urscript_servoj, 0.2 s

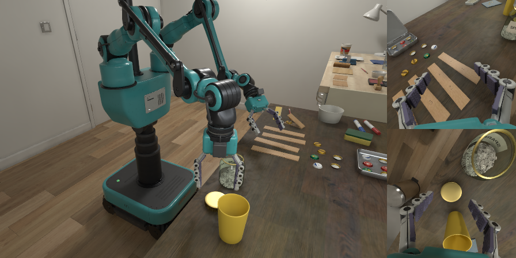R joints 24 71 115 0 90 -138, 702 -474 74, 0 0 -100, 91 41 0, 90. L joints -11 64 154 33 43 -42, 747 -66 68, 64 -51 -57, -63 -78 0, 106. Torso joints 171. Camera 903 -944 499, -45 77 -45, 86 51 0
servoj([0.4166, 1.2447, 2.0048, 0.0038, 1.5700, -2.4061]) # right
rq_move(58) # right
servoj([-0.2006, 1.1216, 2.6905, 0.5840, 0.7505, -0.7397]) # left
rq_move(21) # left
set_torso([0.171])

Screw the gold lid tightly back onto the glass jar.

servoj([0.4187, 1.2898, 2.0401, 0.0069, 1.5677, -2.4082]) # right
